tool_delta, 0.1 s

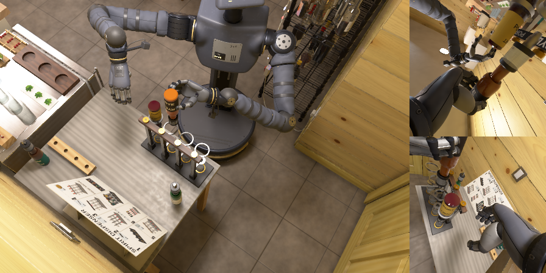R -246 1121 696, 0 100 0, 7 0 -100, 58, tips 15 10 124, 21 83 125, 4 83 125, -12 83 122, -28 86 109. L -66 1036 607, -65 -38 -66, 72 -1 -70, 41, tips 15 -19 124, 21 -75 125, 4 -75 125, -12 -72 121, -28 -71 109. Base. Camera 1463, 4 91 42, 100 -4 0

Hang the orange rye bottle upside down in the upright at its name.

R500500500500500500499t500499500i500500500m500500500r500500500 L517491499501499500485t500463488i500520495m500512497r500505499l500500500 B500500500
